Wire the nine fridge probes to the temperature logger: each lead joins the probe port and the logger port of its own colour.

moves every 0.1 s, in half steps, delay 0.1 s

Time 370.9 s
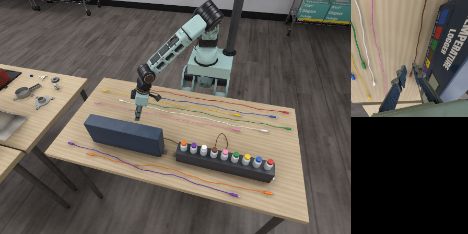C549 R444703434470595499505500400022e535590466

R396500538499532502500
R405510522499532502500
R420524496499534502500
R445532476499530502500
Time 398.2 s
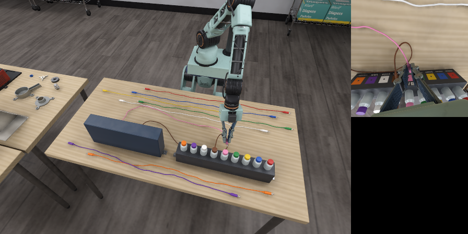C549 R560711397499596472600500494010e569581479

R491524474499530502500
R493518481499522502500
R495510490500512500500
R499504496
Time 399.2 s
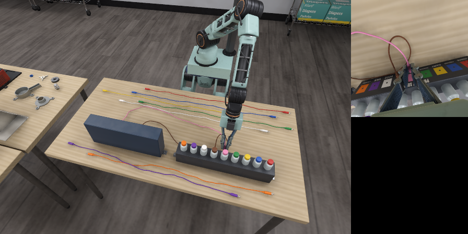C549 R559716391492596473596500473010e577589473

R497500484498502499500
R495500484
R496500486
R497500489
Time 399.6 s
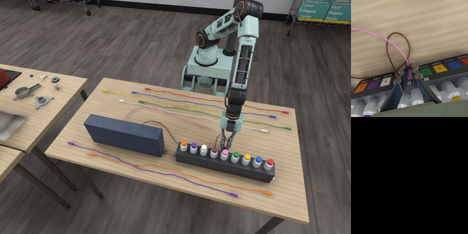C549 R558716389492596473596500472010e577590472

R499500491
hold
hold
R495500488
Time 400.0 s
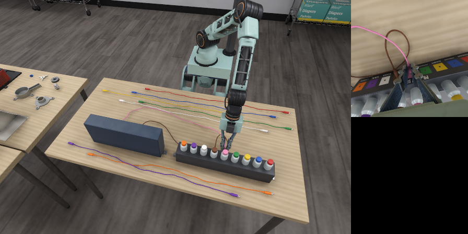C549 R558716388492596473596500472010e576591471

R494500479
R492500472
R491498470
R491498470
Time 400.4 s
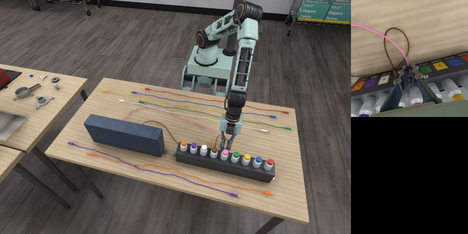C549 R557716386493596474596500472010e576592469

R493496475
R496498486
R499498497
R499498502
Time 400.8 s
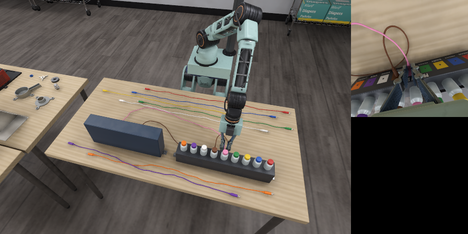C549 R557716385493596475596500472010e576593469

R501496503
hold
hold
hold
R499498502500500500511
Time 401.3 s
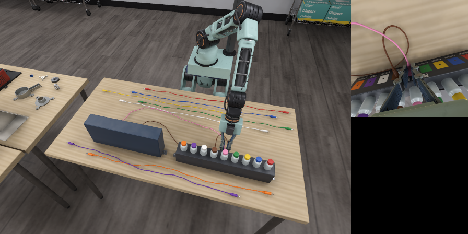C549 R557716385492596473596500472010e576592470

hold
R501498503
hold
hold
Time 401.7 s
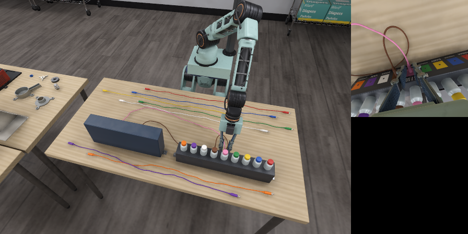C549 R557716386492596473596500472022e576592470

R499500502497500501500
hold
hold
hold
